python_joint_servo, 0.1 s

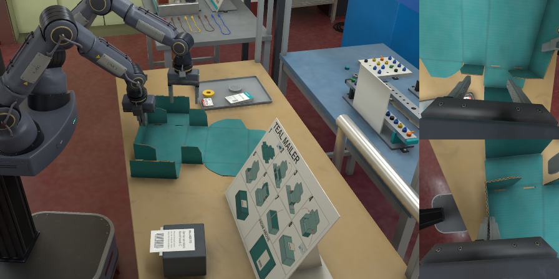R joints -29 48 -5 98 -3 36 -62, 447 39 62, 0 24 -97, 100 0 1, 3. L joints -21 54 -19 66 -6 65 -79, 592 126 113, -1 1 -100, -100 0 1, 83. Torso joints 548. Base. Camera 799 -1392 977, -6 82 -56, 100 7 0
right.servo_j([-0.513, 0.846, -0.087, 1.709, -0.051, 0.628, -1.079])
right.gripper.move(0.003)
left.servo_j([-0.363, 0.934, -0.328, 1.160, -0.098, 1.138, -1.371])
left.gripper.move(0.083)
torso.move(0.548)
base.move(0.000, 0.000, 0.000)

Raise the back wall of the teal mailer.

right.servo_j([-0.513, 0.847, -0.087, 1.705, -0.051, 0.637, -1.079])
right.gripper.move(0.000)
left.servo_j([-0.306, 1.061, -0.318, 0.924, -0.080, 1.231, -1.402])
torso.move(0.547)
